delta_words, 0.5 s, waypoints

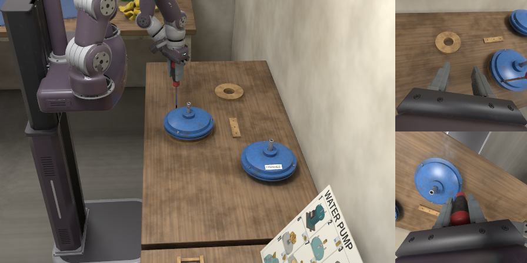R -64 880 1482, -1 100 0, -67 0 74, 31. L -35 911 1656, 70 69 -19, -26 0 -96, 48. Base. Camera 1080, 1 61 79, 100 -2 0

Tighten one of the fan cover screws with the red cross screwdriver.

R right 4 near 2 ccw 68 close 30 L left 1 away 1 B500500500
